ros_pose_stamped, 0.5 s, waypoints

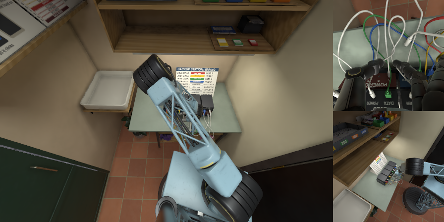R 568 158 61, 27 2 -96, -8 100 -1, 23, tips 0 -25 176, 30 125 157, 0 22 178, -30 124 157. Base. Camera 8 224 998, 53 16 -83, 28 -96 0
pose: {position: {x: 0.5675, y: 0.1577, z: 0.0615}, orientation: {x: -0.040, y: 0.990, z: 0.002, w: 0.138}}
gripper: {position: 0.0233}
thumb: {thumb_x: 0.0000, thumb_y: -0.0246, thumb_z: 0.1759}
index: {index_x: 0.0303, index_y: 0.1247, index_z: 0.1568}
middle: {middle_x: 0.0000, middle_y: 0.0220, middle_z: 0.1780}
ring: {ring_x: -0.0303, ring_y: 0.1245, ring_z: 0.1570}
base: {forward: 0.0000, left: 0.0000, turn_left: 0.000}

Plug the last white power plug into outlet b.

pose: {position: {x: 0.5574, y: 0.1382, z: 0.1283}, orientation: {x: -0.131, y: 0.982, z: 0.016, w: 0.133}}
gripper: {position: 0.0234}
thumb: {thumb_x: 0.0000, thumb_y: -0.0239, thumb_z: 0.1758}
index: {index_x: 0.0303, index_y: 0.1245, index_z: 0.1569}
middle: {middle_x: 0.0000, middle_y: 0.0221, middle_z: 0.1779}
ring: {ring_x: -0.0303, ring_y: 0.1255, ring_z: 0.1557}
base: {forward: 0.0001, left: 0.0000, turn_left: -0.001}
